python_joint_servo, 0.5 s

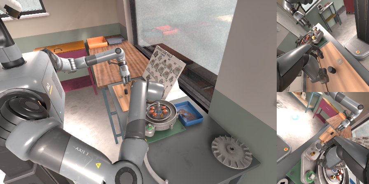R joints 42 45 -46 115 83 -73 -34, 468 -19 150, 1 -3 -100, -14 99 -3, 20, tips 16 29 124, 25 65 124, 6 65 124, -13 40 67. L joints 12 58 -5 94 95 -92 -77, 483 380 103, -1 1 -100, -1 100 1, 21, tips 17 -20 108, 26 -72 109, 6 -44 75, -13 -40 67. Torso joints 760. Base. Camera 286 -575 702, 24 78 -58, 93 -35 -8
right.servo_j([0.730, 0.787, -0.811, 2.012, 1.442, -1.267, -0.599])
right.gripper.move(0.020)
right.move_thumb(0.016, 0.029, 0.124)
right.move_index(0.025, 0.065, 0.124)
right.move_middle(0.006, 0.065, 0.124)
right.move_ring(-0.013, 0.040, 0.067)
left.servo_j([0.202, 1.013, -0.088, 1.635, 1.660, -1.598, -1.343])
left.gripper.move(0.021)
left.move_thumb(0.017, -0.020, 0.108)
left.move_index(0.026, -0.072, 0.109)
left.move_middle(0.006, -0.044, 0.075)
left.move_ring(-0.013, -0.040, 0.067)
torso.move(0.760)
base.move(0.000, 0.000, 0.000)

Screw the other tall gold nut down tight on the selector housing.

right.servo_j([0.889, 0.581, -0.895, 1.843, 1.561, -1.397, -0.847])
right.move_thumb(0.017, 0.029, 0.124)
right.move_index(0.025, 0.066, 0.124)
right.move_middle(0.006, 0.065, 0.125)
right.move_ring(-0.013, 0.040, 0.066)
left.servo_j([0.202, 1.013, -0.088, 1.636, 1.660, -1.597, -1.342])
left.move_middle(0.006, -0.044, 0.074)
left.move_ring(-0.013, -0.040, 0.066)
